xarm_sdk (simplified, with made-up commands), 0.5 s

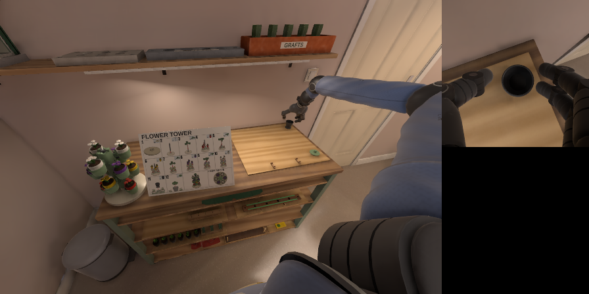R 828 -940 94, 48 -29 -83, -59 -81 -6, 65, tips 0 -45 177, 15 43 178, -15 43 178. Base. Head -25 39. Camera 132 -46 647, 70 -32 -63, -42 -91 -1
arm.set_servo_cartesian([827.8, -939.9, 94.1, -176.1, -33.6, -38.1])
arm.set_gripper_position(364)
arm.move_thumb(0.0, -44.5, 176.7)
arm.move_index(15.2, 43.1, 178.3)
arm.move_middle(-15.2, 43.1, 178.3)
base.move(0.0, 0.0, 0.0)
head.move(-25.0, 39.1)

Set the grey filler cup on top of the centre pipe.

arm.set_servo_cartesian([828.4, -941.1, 60.8, -179.8, -26.3, -37.1])
arm.set_gripper_position(329)
arm.move_thumb(0.0, -41.5, 176.7)
arm.move_index(15.2, 40.1, 178.3)
arm.move_middle(-15.2, 40.0, 178.3)
base.move(-0.1, 0.0, -0.1)
head.move(-24.9, 39.1)
